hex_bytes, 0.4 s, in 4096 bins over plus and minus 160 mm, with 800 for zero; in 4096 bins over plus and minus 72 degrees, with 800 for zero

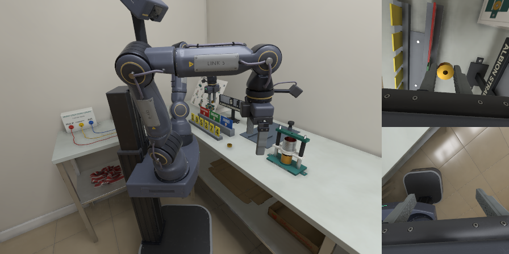R 171 274 462, 0 100 0, -7 0 -100, 110. L 134 422 1309, 0 100 1, 81 0 58, 29. Base. Camera 588, -3 43 90, 100 6 0

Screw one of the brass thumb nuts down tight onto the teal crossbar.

80080080080080080000025C85D70F8087FC7BDC83800800800
